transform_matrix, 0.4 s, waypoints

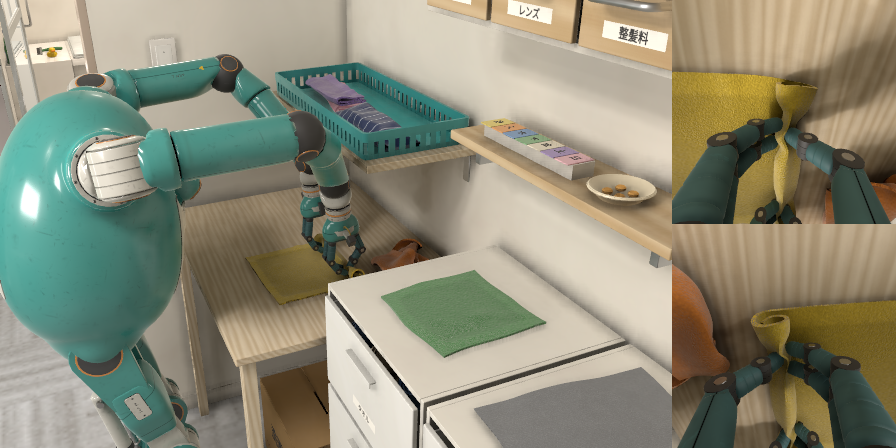R 521 -35 26, 13 4 -99, -99 1 -13, 1, tips 0 -9 142, 12 9 145, -12 9 144. L 519 101 26, 12 -5 -99, 99 1 12, 4, tips 0 9 143, 12 -9 145, -12 -13 146. Base. Camera -68 -1414 868, 34 83 -43, 92 -39 -3
right matrix: -0.003 -0.992 0.127 0.521 -0.999 0.009 0.044 -0.035 -0.045 -0.126 -0.991 0.026; gripper: 0.001; thumb: 0.000 -0.009 0.142; index: 0.012 0.009 0.145; middle: -0.012 0.009 0.144
left matrix: 0.000 0.993 0.118 0.519 0.999 0.005 -0.048 0.101 -0.049 0.118 -0.992 0.026; gripper: 0.004; thumb: 0.000 0.009 0.143; index: 0.012 -0.009 0.145; middle: -0.012 -0.013 0.146
base: 0.000 0.000 0.000

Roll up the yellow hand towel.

right matrix: -0.002 -0.987 0.159 0.521 -0.999 0.007 0.034 -0.035 -0.035 -0.159 -0.987 0.027; gripper: 0.000; thumb: 0.000 0.001 0.138; index: 0.012 0.001 0.142; middle: -0.012 0.003 0.142
left matrix: 0.002 0.989 0.149 0.519 0.999 0.004 -0.035 0.101 -0.035 0.149 -0.988 0.027; gripper: 0.000; thumb: 0.000 0.000 0.139; index: 0.012 -0.003 0.142; middle: -0.012 -0.001 0.141
